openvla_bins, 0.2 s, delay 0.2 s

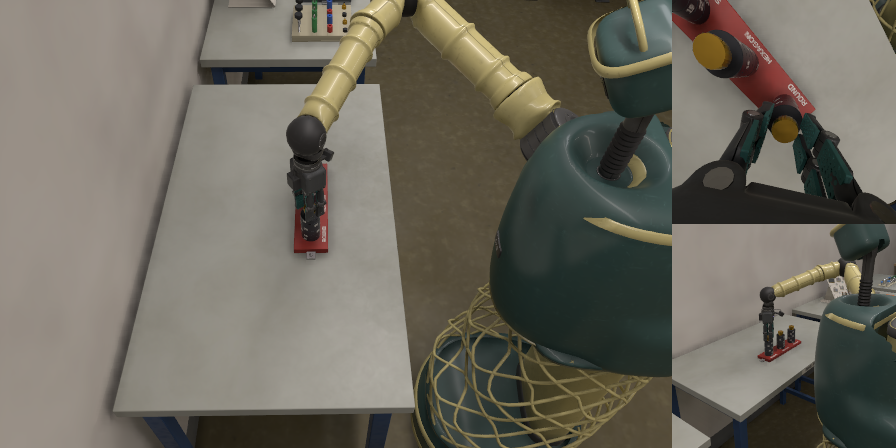R -66 -45 1363, -1 64 77, 55 64 -53, 38. Base. Camera 1153, 1 -64 -77

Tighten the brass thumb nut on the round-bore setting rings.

128 128 128 128 128 128 42 128 128 128
